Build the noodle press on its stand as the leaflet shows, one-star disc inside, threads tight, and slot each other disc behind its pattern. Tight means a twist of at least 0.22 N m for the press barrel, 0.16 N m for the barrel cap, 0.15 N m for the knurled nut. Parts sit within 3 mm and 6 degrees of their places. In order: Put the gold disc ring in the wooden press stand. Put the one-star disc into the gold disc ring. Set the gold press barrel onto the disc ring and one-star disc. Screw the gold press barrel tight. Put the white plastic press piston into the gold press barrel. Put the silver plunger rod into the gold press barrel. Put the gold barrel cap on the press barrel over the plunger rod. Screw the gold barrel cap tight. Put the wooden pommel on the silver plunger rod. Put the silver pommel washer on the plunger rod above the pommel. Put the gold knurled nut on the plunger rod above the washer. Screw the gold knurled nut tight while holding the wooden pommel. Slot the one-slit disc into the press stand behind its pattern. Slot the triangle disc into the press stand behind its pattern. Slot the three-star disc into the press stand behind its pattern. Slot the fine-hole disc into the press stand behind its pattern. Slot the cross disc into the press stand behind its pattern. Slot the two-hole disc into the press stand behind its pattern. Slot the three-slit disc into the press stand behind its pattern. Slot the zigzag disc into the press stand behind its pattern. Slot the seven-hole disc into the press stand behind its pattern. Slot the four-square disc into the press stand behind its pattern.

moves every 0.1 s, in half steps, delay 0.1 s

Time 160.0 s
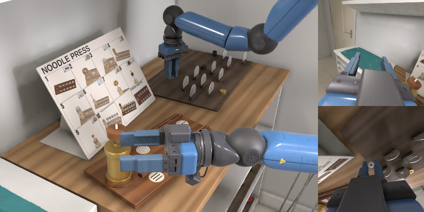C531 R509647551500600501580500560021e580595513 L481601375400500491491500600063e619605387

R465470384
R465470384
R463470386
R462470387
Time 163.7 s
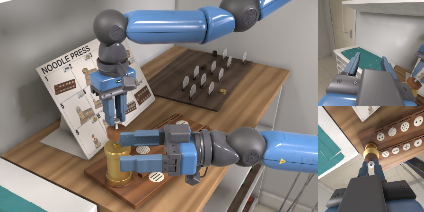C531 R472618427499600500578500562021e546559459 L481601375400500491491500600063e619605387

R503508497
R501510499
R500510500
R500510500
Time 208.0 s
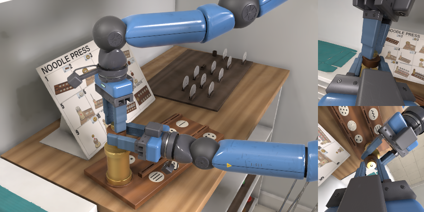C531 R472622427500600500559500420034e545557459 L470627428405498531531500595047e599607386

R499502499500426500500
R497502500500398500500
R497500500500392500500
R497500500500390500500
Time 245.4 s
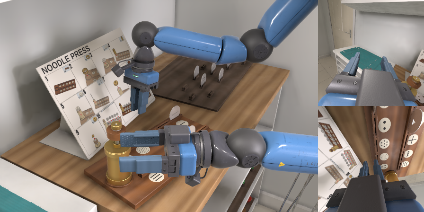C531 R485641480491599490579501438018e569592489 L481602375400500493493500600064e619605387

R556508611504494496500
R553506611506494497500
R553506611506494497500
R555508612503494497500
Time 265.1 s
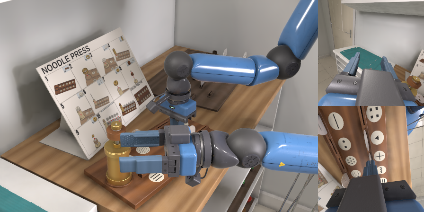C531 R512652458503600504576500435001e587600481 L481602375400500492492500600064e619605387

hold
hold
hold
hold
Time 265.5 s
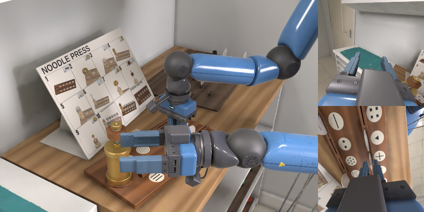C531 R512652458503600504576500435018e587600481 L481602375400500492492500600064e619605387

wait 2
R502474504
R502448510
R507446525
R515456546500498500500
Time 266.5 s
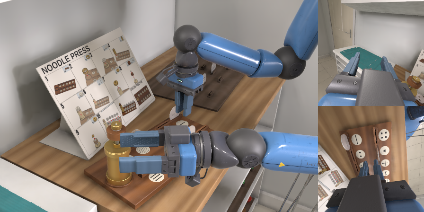C531 R518640478500600503578502437018e593603487 L481602375400500493493500600064e619605387

R538506616500494500500
R537506617501494501500
R537506617503494500500
R537506617
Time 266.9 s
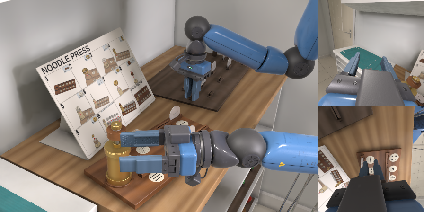C531 R527642504499600502581502441018e602606493 L481602375400500493493500600064e619605387

R537506617500496497500
R538508619500494494500
R537508620501494496500
R535506619501494499500
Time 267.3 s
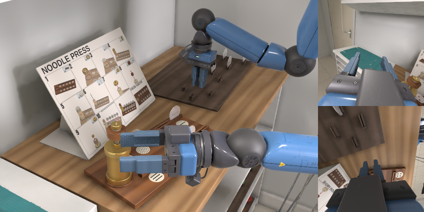C531 R535643529501600501583499444018e605606497 L481602375400500493493500600064e619605387

R537504617500494500500
R537504617500494500500
R535506619501494501500
R535506619501494501500
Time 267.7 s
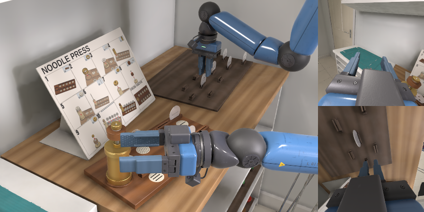C531 R543644555501600500585499448018e603605504 L481602375400500493493500600064e619605387

R535506619500494500500
R537506620
R537506620503496500500
R535504616501494501500
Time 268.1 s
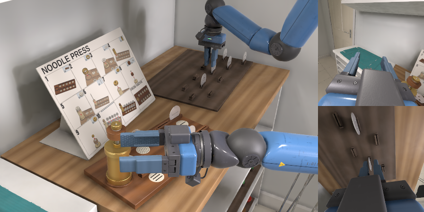C531 R551646580500600500587499451018e599601516 L481602375400500493493500600064e619605387

R532504607500494500500
R527504595500496500500
R519514563
R510520531503498500500
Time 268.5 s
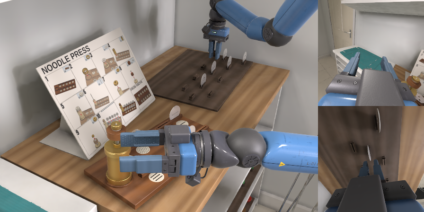C531 R557647600500600499589499454018e597595532 L481602375400500493493500600064e619605387

R502514510
hold
hold
R500500500
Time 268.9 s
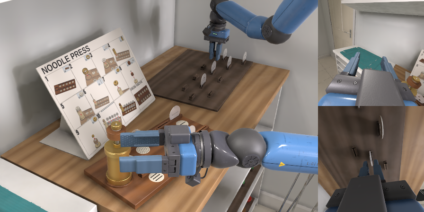C531 R559650604500600500589500455018e597593534 L481602375400500492492500600064e619605387

hold
hold
hold
hold
R500510500
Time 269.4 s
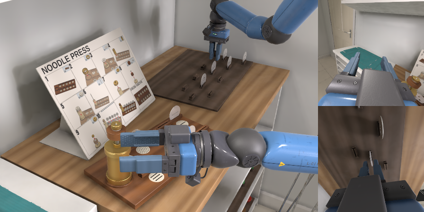C531 R559650604500600500589500455018e597593534 L481602375400500492492500600064e619605387

R500520500
R500524500
R500520500
R500512500
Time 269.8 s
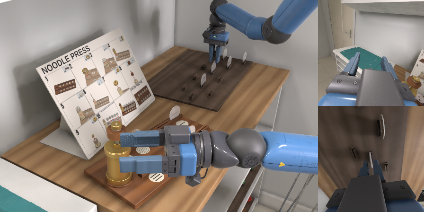C531 R559653604500600500589500455018e597593534 L481602375400500492492500600064e619605387

hold
hold
R501500499500500500482
hold
R500500500
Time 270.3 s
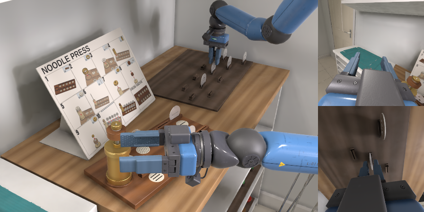C531 R559655604500600500589500455018e597593534 L481602375400500492492500600064e619605387

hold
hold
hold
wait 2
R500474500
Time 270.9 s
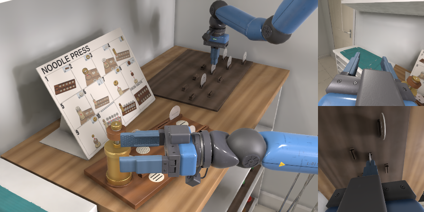C531 R559655604500600500589500455001e597593534 L481602375400500492492500600064e619605387

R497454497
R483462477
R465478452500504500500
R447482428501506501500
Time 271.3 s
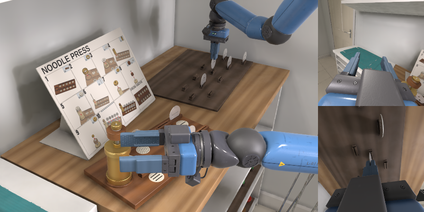C531 R557648602500600500589500455002e596594533 L481602375400500492492500600064e619605387

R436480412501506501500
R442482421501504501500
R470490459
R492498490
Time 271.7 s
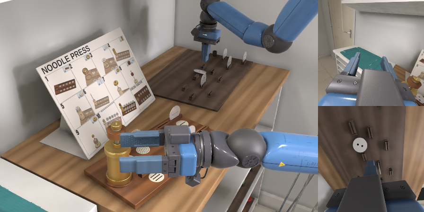C531 R545644586499600502587502451000e595598523 L481602375400500492492500600064e619605387

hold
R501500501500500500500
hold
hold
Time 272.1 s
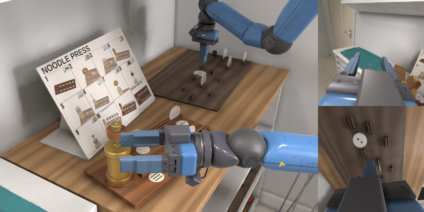C531 R544644585499600502587502451000e594598522 L481601376400500492492500600064e619605387

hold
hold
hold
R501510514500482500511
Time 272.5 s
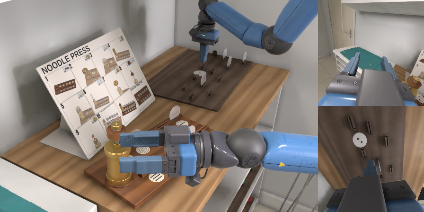C531 R544644584499600502587502451000e594598522 L481602375400500492492500600064e619605387

R500522527499464499531
R499530537499448499500
R499536545499436499540
R498538550500430500540
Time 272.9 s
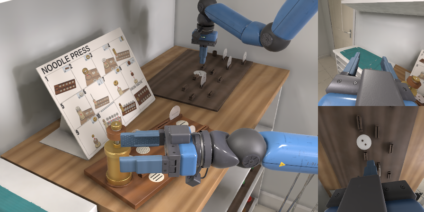C531 R544648589500600501596501473000e593596526 L481602375400500492492500600064e619605387

R498536550500432500540
R498534544500438500539
R499530537500446500527
R501530523500466500500
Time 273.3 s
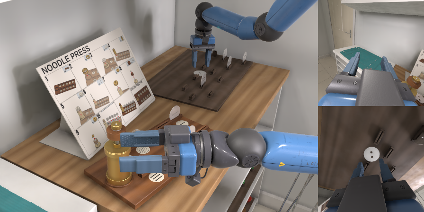C531 R543657600500600500597500524055e589590535 L481602375400500493493500600064e619605387

R501526511500484500500
R500516503500494500500
hold
hold
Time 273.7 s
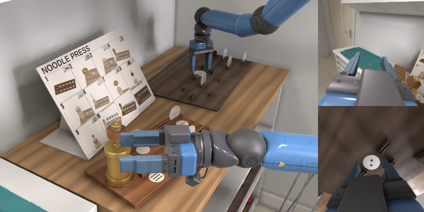C531 R543662603500600499592500540068e587587539 L481602375400500492492500600064e619605387

hold
hold
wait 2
R500508500
R501516501
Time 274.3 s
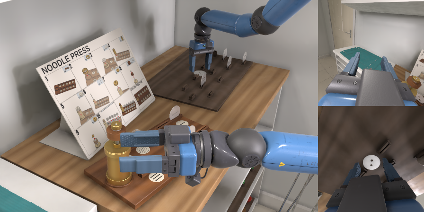C531 R543662603500600500592500540068e588587539 L481602375400500492492500600064e619605387

R501518501
R501516499
R501510499
hold
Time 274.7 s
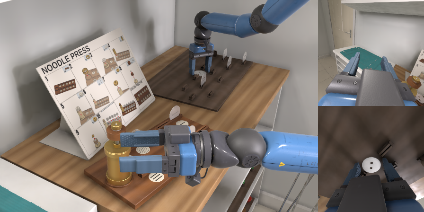C531 R544666603500600500592500540068e587586540 L481602375400500492492500600064e619605387

hold
R500502500500500500479
hold
hold
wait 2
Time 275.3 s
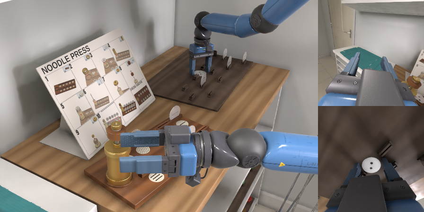C531 R544666603500600500592500540061e587586540 L481602375400500492492500600064e619605387

hold
hold
hold
R499474499500500500490
R498446496
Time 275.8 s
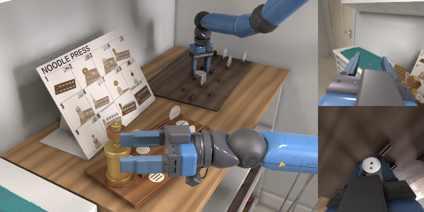C531 R544666603500600500592500540055e587586540 L481602375400500492492500600064e619605387

R497434489500498500500
R495434476499496501500
R491440459499494501500
R487450443499492499500
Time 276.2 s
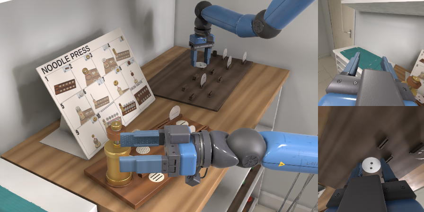C531 R543653601500600500591500541054e589590535 L481602375400500492492500600064e619605387

R481462420499488499500
R474474401499486499500
R470482387500484500500
R469486383500484500500
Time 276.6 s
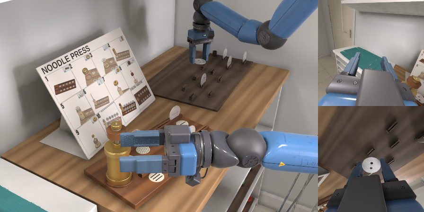C531 R539645584500600500588500548054e591596524 L481602375400500492492500600064e619605387

R470486381499484499500
R472486382497482500500
R472488382497482500500
R469488383500484500500
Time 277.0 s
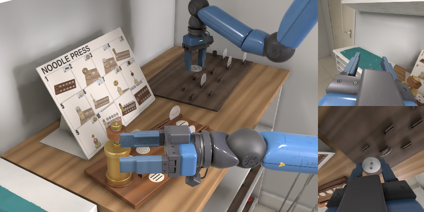C531 R532641559500600501581500559054e594601511 L481602375400500492492500600064e619605387

R469488383500484503500
R469486383500484506500
R469486383500482506500
R469486383500482506500
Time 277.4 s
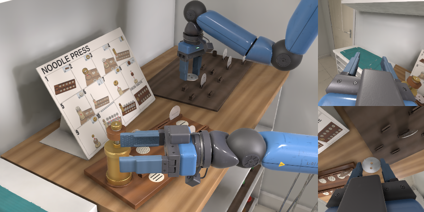C531 R526639536499600501574500567054e597604502 L481602375400500492492500600064e619605387

R467486381499484504500
R470488381497484503500
R470486381497482503500
R467486381497482506500
